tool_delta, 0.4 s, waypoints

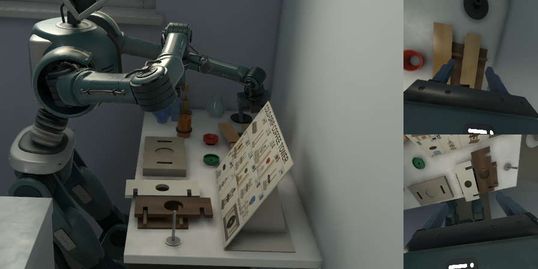R -36 591 1433, 0 100 0, 3 0 -100, 110. L 235 787 1866, 8 88 47, 99 -14 8, 72. Base. Camera 890, 3 42 91, 100 -6 0

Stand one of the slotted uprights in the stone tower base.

R499499500 L504490524504505493500 B500500500
